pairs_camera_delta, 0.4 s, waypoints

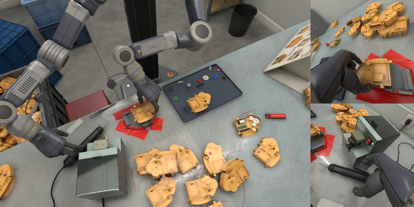R -310 140 696, 17 24 96, 73 62 -28, 60, tips 15 10 124, 23 84 125, 6 85 125, -10 40 66, -21 39 60. L -26 11 787, 1 56 83, -82 -48 33, 39, tips 15 -10 124, 15 -83 125, 6 -45 63, -10 -43 56, -22 -41 51. Base. Camera 738, -4 -51 -86

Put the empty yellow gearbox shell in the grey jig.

R: position x=+0 y=+0 z=+0 grip=+1 thumb thumb_x=+0 thumb_y=+0 thumb_z=+0 index index_x=+0 index_y=+1 index_z=+0 middle middle_x=+0 middle_y=+0 middle_z=+0 ring ring_x=+0 ring_y=+0 ring_z=+0 little little_x=+0 little_y=+0 little_z=+0 | L: position x=-25 y=+13 z=+5 rotation rx=-0.4 ry=-0.5 rz=+0.3 grip=-15 thumb thumb_x=+1 thumb_y=-17 thumb_z=-2 index index_x=+1 index_y=+18 index_z=-2 middle middle_x=+0 middle_y=+0 middle_z=+0 ring ring_x=+0 ring_y=+1 ring_z=+0 little little_x=+0 little_y=+0 little_z=+0
